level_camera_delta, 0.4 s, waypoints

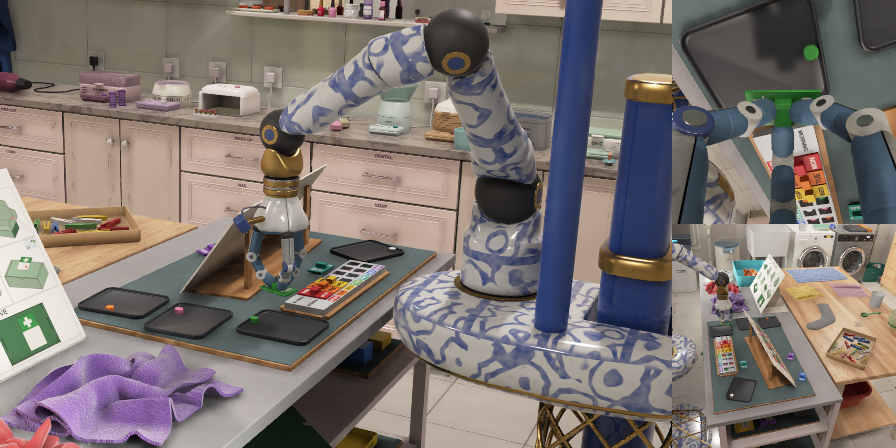R -74 521 1537, 1 100 -1, -33 1 94, 11, tips 0 -15 144, 11 7 143, -11 5 143. Base. Camera 608, 1 26 96, 100 -4 0

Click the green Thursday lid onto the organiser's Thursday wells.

R545499593500485500489t500513493i482489487m517492489 B500500500
